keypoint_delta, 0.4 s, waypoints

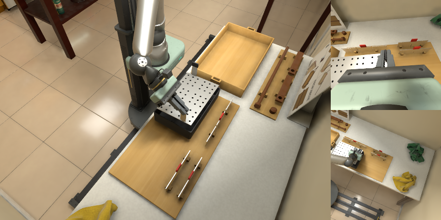R 65 675 457, 68 56 -47, -55 -3 -83, 6. Base. Camera 851, 0 83 56, 100 0 0

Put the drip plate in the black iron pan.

R501507500498500497504501506 B500500500
